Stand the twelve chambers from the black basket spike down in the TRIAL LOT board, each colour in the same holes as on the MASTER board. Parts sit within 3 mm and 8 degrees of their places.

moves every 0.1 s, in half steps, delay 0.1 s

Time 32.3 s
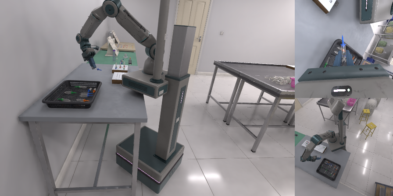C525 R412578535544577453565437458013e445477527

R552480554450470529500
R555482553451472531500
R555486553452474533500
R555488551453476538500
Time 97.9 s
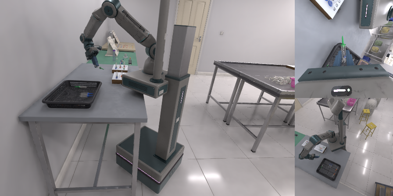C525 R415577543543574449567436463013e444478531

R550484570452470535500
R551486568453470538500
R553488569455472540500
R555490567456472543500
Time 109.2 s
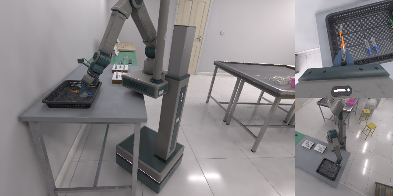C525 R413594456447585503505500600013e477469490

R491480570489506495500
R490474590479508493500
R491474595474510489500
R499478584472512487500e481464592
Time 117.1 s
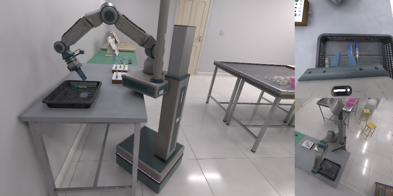C525 R403593497553585504512497401023e445495495

R500536475e503546453
R500526492e500530475
R500514500500500500500e501516488
Re502510490
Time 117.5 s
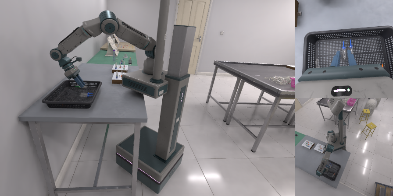C525 R403600491553585505510500401023e446502488

hold
R500500500e505508489
hold
hold
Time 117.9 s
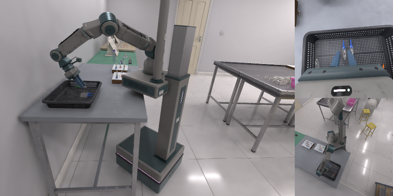C525 R403600491553585505510500401023e447503486

hold
hold
hold
R502516500
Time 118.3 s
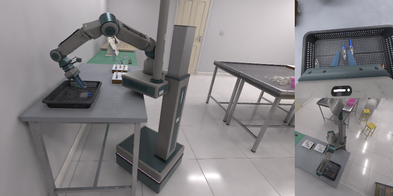C525 R403600491553585505510500401023e447503486

R502534500
R500546502
R500546502
R500538500
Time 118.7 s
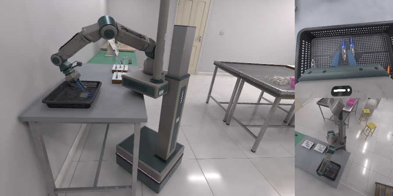C525 R403609492553585505510500401023e445508486

R502530499
R500516500
hold
hold
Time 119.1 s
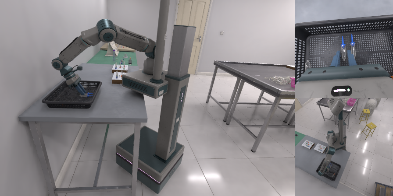C525 R403613492553585505510500401023e444511486

R502500500500500500487
hold
hold
R500498500
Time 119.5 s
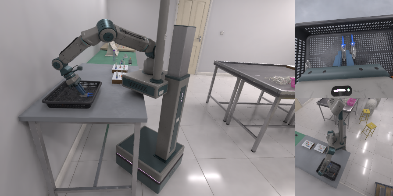C525 R403613492553585505510500401013e444511485

hold
R500500500500500500497
R500500500500500500497
R500500500500500500505
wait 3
R500484502
R500462502
R500434500
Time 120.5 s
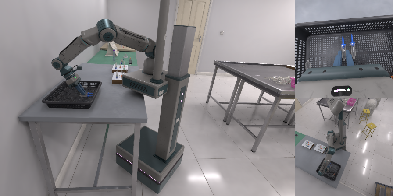C525 R403611492553585505510500401013e444509486

R502418500
R502428500
R501450502
R500476500
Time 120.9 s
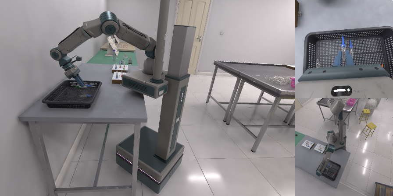C525 R403596492553585505510500401013e448500487

hold
hold
hold
R506494518498498500500
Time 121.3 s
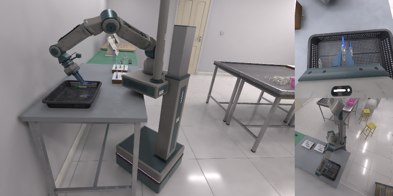C525 R403594492553585505510500401013e448499487

R514486536494496500500
R522476561479488501500
R530468580465478501500e505436553
R533466589454470503500
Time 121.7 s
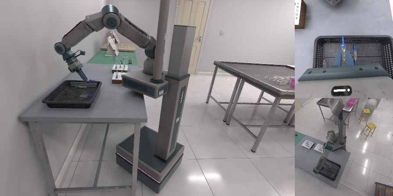C525 R407590503552585498519486403013e449490494

R534468587449466506500
R534470585446466509500
R537470583446466511500
R539472582447466515500
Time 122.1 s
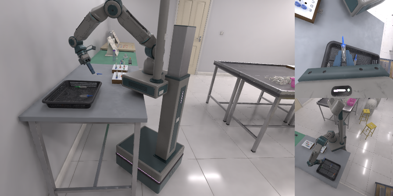C525 R415583521550583477543453423013e450477513

R539474582446466517500
R539476582448466520500
R541478584449466524500
R543480583450468527500
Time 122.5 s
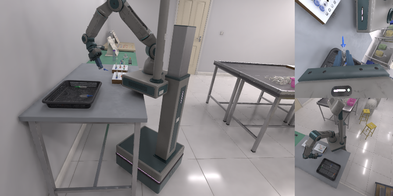C525 R423578539546578457567438459013e451470533

R547482582450470529500
R547484582451472531500e508496582
R547486582452474535500e506502582
R550488581451474537500
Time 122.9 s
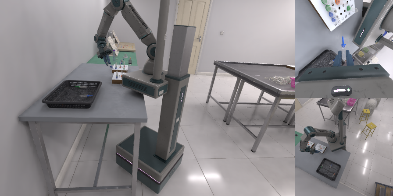C525 R433574556539569439585448496013e453468551

R552490579453474540500
R552494579454478542500
R555500578458480543500
R555518578463482542500
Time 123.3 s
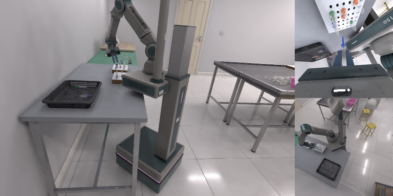C525 R444573573531556423595480523013e456471571

R550536572468486535500
R533556548480492522500
R517566523
R505554505
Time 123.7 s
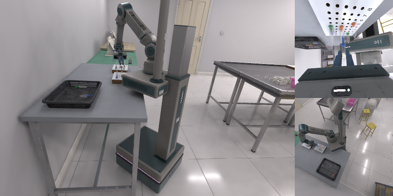C525 R452584583527548416595501531013e455482587

R500534500
R500516500
hold
hold
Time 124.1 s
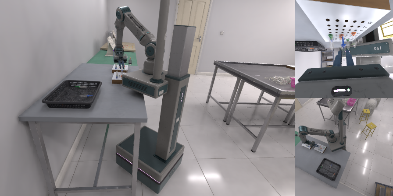C525 R452588583527549417595501531013e453485588

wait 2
R500506500
R500512500
R500524500
R500532500
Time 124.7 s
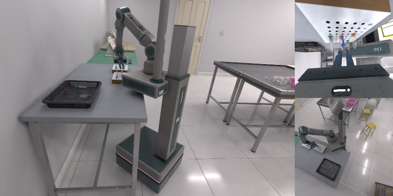C525 R452591583527549417595500531013e452486589

R500536500500500502500
R500534500e485528509
R500524500500500500500
R500516500
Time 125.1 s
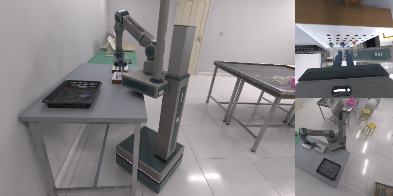C525 R452598583527548417595501531013e450492591

hold
hold
hold
R500500500500500500514
R500500500500500500509
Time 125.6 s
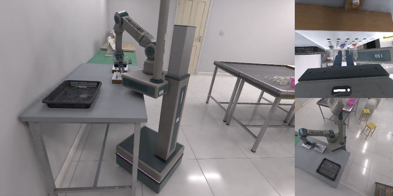C525 R452599583527548417595501531013e449492591

hold
hold
hold
hold
R500484500
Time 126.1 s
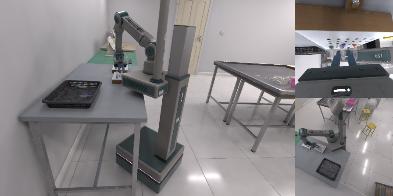C525 R452599583527548417595501531022e449492591

R499462498
R491432494502500499500
R479414484506502493500
R451430467517506480500
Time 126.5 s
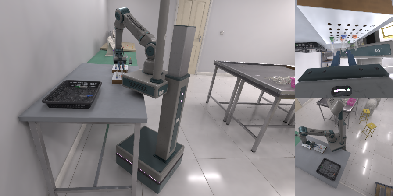C525 R450586582527550418595498530022e453483585

R422460448527512466504
R408484438537516460500
R411494434541518459500e465492402
R418498432543520459500
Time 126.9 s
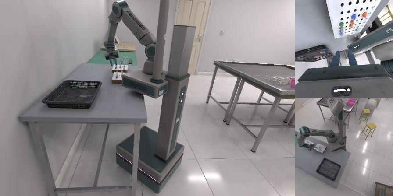C525 R433580570534561429593466516026e448477566

R421502427545524460500
R428504424547526462500
R434504419546526466500
R439508415547528468500
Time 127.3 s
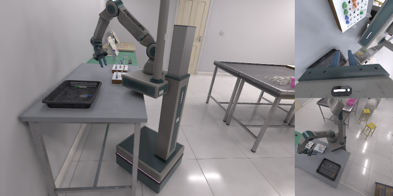C525 R417581554542572445579441485026e443478547

R446510410549528471500
R453510406550530473500e495518398
R460510403551532476500e498522394
R469514402550532480500
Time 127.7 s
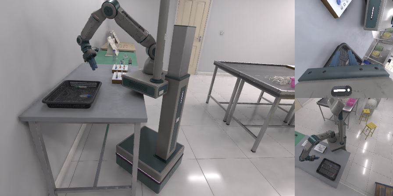C525 R406583534548580463559440447026e441482525

R476516399552532482500
R484516399553532485500
R491518397552534488500
R497520396552534490500
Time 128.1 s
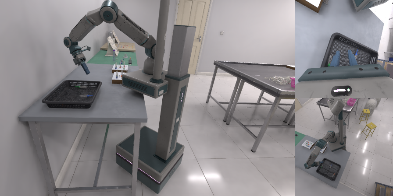C525 R403587513551584484537461415026e444488505

R503520398553534493500
R507524397550532496500
R510528402541528500500
R509536422527518501500e519550441
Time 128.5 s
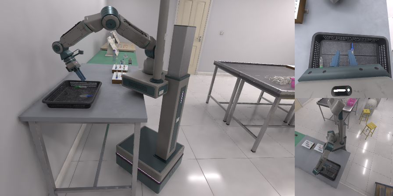C525 R404592491553585503515494401026e449498487

R508542444513508499500
R505538470504504499500
R502526492
R500514500
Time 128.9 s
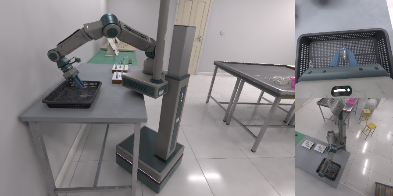C525 R405600484553585506511500401026e450505481

hold
hold
hold
R500500502
hold
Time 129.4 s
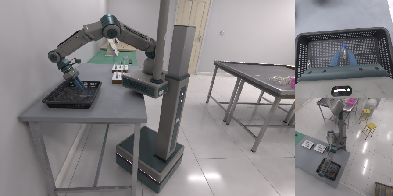C525 R405600484553585506511500401026e450505481

hold
hold
R502516500
R501532502
R501544502
